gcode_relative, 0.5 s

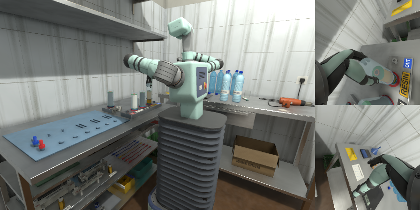R 269 -506 314, 0 0 -100, 50 -87 1, 81, tips 13 -10 103, 18 89 104, 3 90 105. L 446 -195 199, -1 -1 -100, -81 59 0, 50, tips 13 -8 105, 20 -70 105, 5 -71 105. Base. Camera -303 924 393, 49 -83 -26, -86 -52 3

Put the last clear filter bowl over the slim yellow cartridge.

T2 G91 G1 X-0.5 Y0.0 Z-37.4 A0.0 B0.0 C0.0 S35.5
